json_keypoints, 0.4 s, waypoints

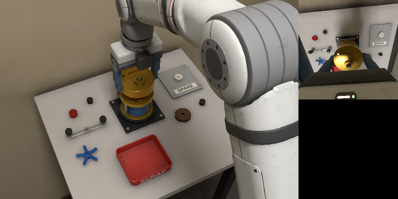R 629 -29 125, 0 0 -100, 2 -100 0, 87. Camera 92 220 763, 56 -30 -77, -44 -90 3
{"arm": {"points": [629.3, -29.3, 244.8, 628.3, 24.1, 124.7, 630.4, -83.1, 124.8]}}

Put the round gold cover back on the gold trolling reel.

{"arm": {"points": [629.4, -29.4, 242.6, 628.5, 19.0, 122.6, 630.4, -78.1, 122.7]}}
